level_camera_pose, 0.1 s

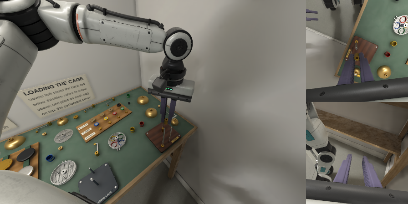R 212 659 18, -78 46 44, 49 0 87, 30. L 52 315 279, -1 100 0, -94 -1 33, 14. Base. Camera 1361, 0 64 77, 100 0 0
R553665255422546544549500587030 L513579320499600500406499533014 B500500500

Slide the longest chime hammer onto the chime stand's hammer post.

L513581320500600501406499533000
